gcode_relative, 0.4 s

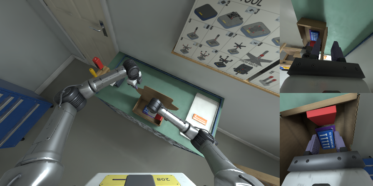R 355 -111 75, -8 -13 -99, -86 50 0, 45. L 522 23 222, -10 -14 -99, 87 -49 -2, 32. Base. Head 0 69. Camera 216 0 852, 36 0 -93, 0 -100 0

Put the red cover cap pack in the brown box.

T1 G91 G1 X-10.9 Y-17.5 Z2.9 A-2.8 B1.9 C-0.2 S72.1
